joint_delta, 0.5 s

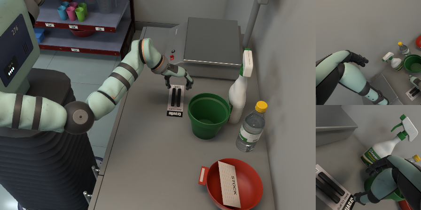R joints 68 -1 -47 66 41 -94 89, 569 122 116, 11 6 -99, 99 6 12, 53, tips 13 6 104, 18 72 106, 3 72 105. L joints 131 57 -77 69 135 -116 80, 517 165 566, 0 0 -100, -100 0 0, 81, tips 13 10 103, 18 -89 104, 3 -90 105. Torso joints 297. Camera 594 -580 820, -9 65 -76, 99 14 0

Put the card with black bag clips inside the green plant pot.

R574465315315602636545501t500500500i500500500m500500500 L499500500502499501501500 T501
